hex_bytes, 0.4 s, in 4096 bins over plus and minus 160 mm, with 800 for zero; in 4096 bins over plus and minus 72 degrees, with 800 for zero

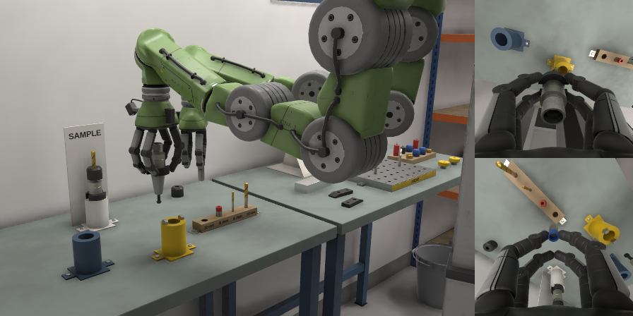R -110 324 1209, 0 100 0, -5 0 -100, 12, tips 18 -14 146, 18 14 147, -18 7 144, -18 -7 144. L -174 286 1038, -1 100 0, 60 0 80, 33, tips 19 24 146, 18 -25 146, -18 -25 146, -18 24 146. Base. Camera 1362, 0 25 97, 100 -1 0

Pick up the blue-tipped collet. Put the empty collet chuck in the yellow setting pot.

8017FC802800800800FFF8007DB80C8008398128008378118007C4810770939B7F7FE8098C7DA3800800800800800800800800800800800800800800800
